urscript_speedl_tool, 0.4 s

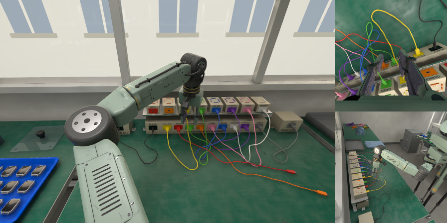R 95 393 551, 5 99 12, -92 -1 40, 40. Base. Camera 566, 0 54 84, 100 0 0

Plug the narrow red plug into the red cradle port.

speedl(in_tool([-0.027, -0.256, -0.001, 0.10, 0.03, 0.95]), a=5)
rq_move(171)
set_base([0.000, 0.000, 0.000])
